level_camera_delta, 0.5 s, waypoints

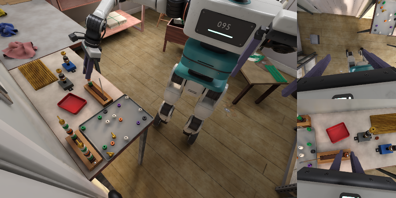R -279 549 566, -32 93 -19, -52 0 85, 31. L 338 274 294, 0 100 0, -87 0 49, 128. Base. Camera 667, 6 79 61, 100 -8 0

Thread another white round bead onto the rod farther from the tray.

R543487502 L500500500
